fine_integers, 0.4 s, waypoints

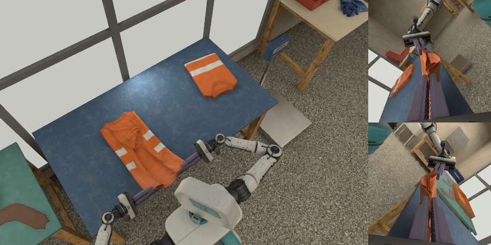R 347 -115 188, 2 98 -19, 75 11 65, 6. L 345 101 185, 6 -98 -19, -75 8 -66, 4. Base. Camera -85 249 1684, 38 -31 -87, -59 -80 3
34662,-11470,18830,-8752,-19044,-15828,552,34493,10118,18458,9163,-18998,16126,408,0,0,0

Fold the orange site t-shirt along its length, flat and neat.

34693,-11483,21302,-9062,-18252,-15778,670,34459,10145,20863,9518,-18200,16015,0,-1,0,0
